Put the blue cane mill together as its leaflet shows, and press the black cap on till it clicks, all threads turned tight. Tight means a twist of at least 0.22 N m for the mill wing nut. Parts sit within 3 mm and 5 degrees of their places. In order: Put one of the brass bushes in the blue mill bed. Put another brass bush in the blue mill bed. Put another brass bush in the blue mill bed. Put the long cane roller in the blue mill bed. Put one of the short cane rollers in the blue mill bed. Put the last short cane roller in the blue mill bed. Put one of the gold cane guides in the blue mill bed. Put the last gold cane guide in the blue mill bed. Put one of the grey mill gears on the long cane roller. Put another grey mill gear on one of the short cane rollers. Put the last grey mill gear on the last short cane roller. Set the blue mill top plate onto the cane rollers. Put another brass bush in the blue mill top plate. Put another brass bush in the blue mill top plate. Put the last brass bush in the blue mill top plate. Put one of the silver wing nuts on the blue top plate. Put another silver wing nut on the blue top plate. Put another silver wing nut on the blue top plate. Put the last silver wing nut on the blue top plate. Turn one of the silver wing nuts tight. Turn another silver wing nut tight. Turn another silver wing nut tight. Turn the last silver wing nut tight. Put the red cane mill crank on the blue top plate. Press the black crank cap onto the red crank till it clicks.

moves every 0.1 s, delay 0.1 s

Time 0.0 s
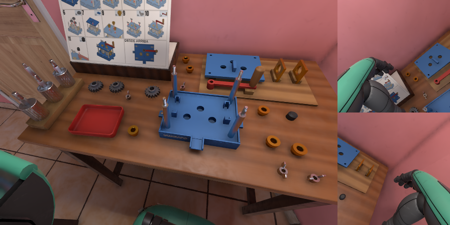C553 R612523299501600500532500595096t515488623i521606624m504606625r487607622l472604602e615494194 L507505339500600501468501405096t515512623i521394624m504394625r487393622l472396602e425496302 E519542

hold
R500501500 L500501500
Re500495499 Le498497499
R500501500e500490498 Le496492498
Re500484497 Le494488496
Re500484497 Le494488497
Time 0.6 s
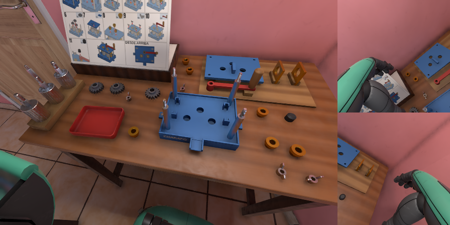C553 R612526300501600500532500595096t515488623i521606624m504606625r487607622l472604602e615495194 L508507340500600501468501405096t515512623i521394624m504394625r487393622l472396602e425497302 E519542

R500500500e500485497 Le495489497
R500500500e500488498 L500501500e496491497
R500499500e500492498 L500499500e497494498
R500500500 L500499500
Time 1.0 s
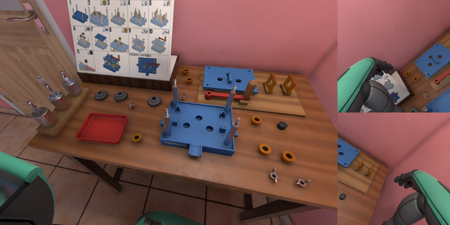C551 R613534303501600500533500595096t515488623i521606624m504606625r487607622l472604602e616497197 L509515343499600501468501405096t515512623i521394624m504394625r487393622l472396602e424501305 E519542

hold
hold
hold
L500499500
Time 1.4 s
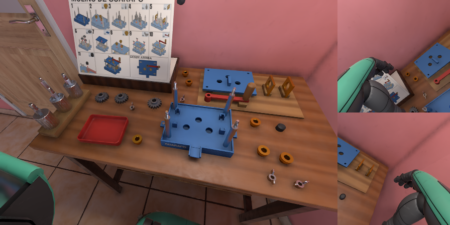C550 R613535304501600500533500595096t515488623i521606624m504606625r487607622l472604602e616497197 L509517344500600501468501405096t515512623i521394624m504394625r487393622l472396602e424501305 E519542

E496501
E480506
E459513
E447516
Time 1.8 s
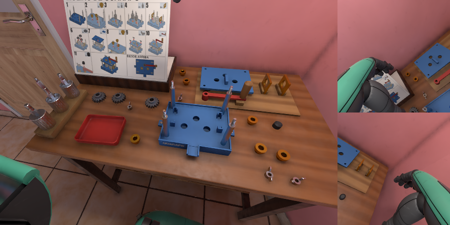C551 R612535306501600500531500595096t515488623i521606624m504606625r487607622l472604602e616497199 L507516344500600501469501405096t515512623i521394624m504394625r487393622l472396602e423501304 E518542

E455514
hold
hold
hold
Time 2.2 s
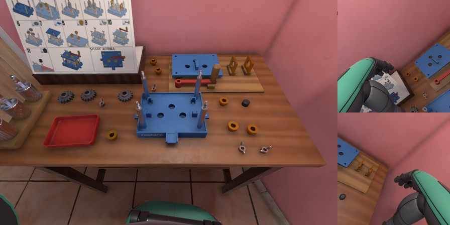C555 R595534327501600500512500599096t515488623i521606624m504606625r487607622l472604602e620496222 L485515344499600501488501401096t515512623i521394624m504394625r487393622l472396602e409500289 E507546

hold
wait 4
Ri501500500m501500500r500484501l500495502
Ri502500500r500456492l502471507
Ri502500500m502500500r502439465l506443491
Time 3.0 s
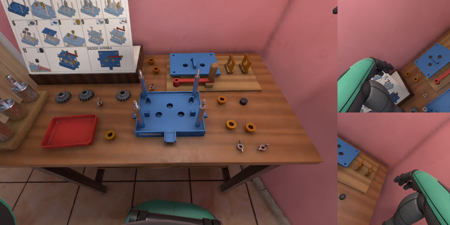C555 R594534327501600500512500599096t515488623i522605624m504606625r487596623l472600604e620496223 L484515344499600501489501401096t515512623i521394624m504394625r487393622l472396602e409500288 E506546

Rr503454448l507443463
Rl504469455
Rl501493469
Rl500500490
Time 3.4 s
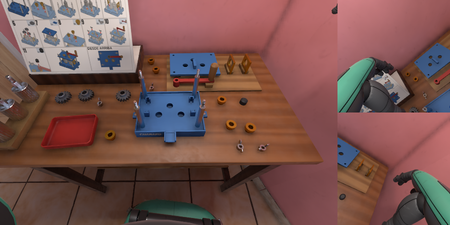C555 R594534327501600500512500599096t515488623i523606624m506606625r490540572l478538567e620496223 L484515344499600501489501401096t515512623i521394624m504394625r487393622l472396602e409500288 E506546

Rr500501496l501500495
Rr500501496
R503501498500502501500l500500498
R507503496499504502500l500501500
